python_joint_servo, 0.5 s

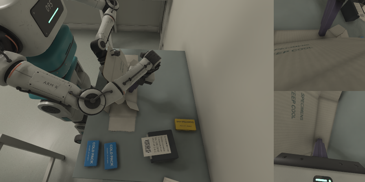R joints 61 15 -70 69 77 -104 -39, 431 -85 40, -37 1 -93, 93 0 -37, 0. L joints 58 24 -101 118 -157 62 -73, 359 -62 18, 37 -45 -81, -10 -89 44, 0. Torso joints 406. Base. Camera 474 -518 703, -1 54 -84, 100 3 0
right.servo_j([1.061, 0.256, -1.216, 1.200, 1.341, -1.819, -0.677])
right.gripper.move(0.000)
left.servo_j([1.010, 0.418, -1.762, 2.054, -2.732, 1.082, -1.276])
left.gripper.move(0.000)
torso.move(0.406)
base.move(0.000, 0.000, 0.000)

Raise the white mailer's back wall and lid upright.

right.servo_j([1.172, 0.184, -1.202, 1.015, 1.278, -1.787, -0.795])
left.servo_j([1.000, 0.414, -1.766, 2.047, -2.748, 1.091, -1.268])
